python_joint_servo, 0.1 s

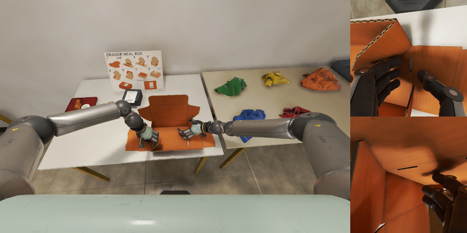R joints 63 37 -119 81 9 9 -29, 566 -52 39, 35 74 -57, -92 38 -7, 60, tips 0 -45 145, 23 50 146, 0 32 147, -23 33 147. L joints 59 40 -89 91 -61 -13 42, 470 143 31, -3 -25 -97, 4 97 -25, 29, tips 0 25 145, 23 -22 146, 0 -23 147, -23 -22 147. Torso joints 840. Base. Head 0 54. Camera 125 0 777, 58 0 -81, 0 -100 0
right.servo_j([1.103, 0.641, -2.079, 1.409, 0.150, 0.152, -0.512])
right.gripper.move(0.060)
right.move_thumb(0.000, -0.045, 0.145)
right.move_index(0.023, 0.050, 0.146)
right.move_middle(0.000, 0.032, 0.147)
right.move_ring(-0.023, 0.033, 0.147)
left.servo_j([1.025, 0.691, -1.553, 1.593, -1.057, -0.226, 0.728])
left.gripper.move(0.029)
left.move_thumb(0.000, 0.025, 0.145)
left.move_index(0.023, -0.022, 0.146)
left.move_middle(0.000, -0.023, 0.147)
left.move_ring(-0.023, -0.022, 0.147)
torso.move(0.840)
base.move(0.000, 0.000, 0.000)
head.move(0.000, 0.950)

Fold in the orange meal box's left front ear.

right.servo_j([1.081, 0.631, -2.082, 1.388, 0.172, 0.142, -0.533])
right.gripper.move(0.059)
right.move_index(0.023, 0.045, 0.147)
right.move_ring(-0.023, 0.032, 0.147)
left.servo_j([1.029, 0.609, -1.526, 1.505, -1.148, -0.150, 0.858])
left.gripper.move(0.030)
left.move_index(0.023, -0.024, 0.147)
left.move_ring(-0.023, -0.023, 0.147)
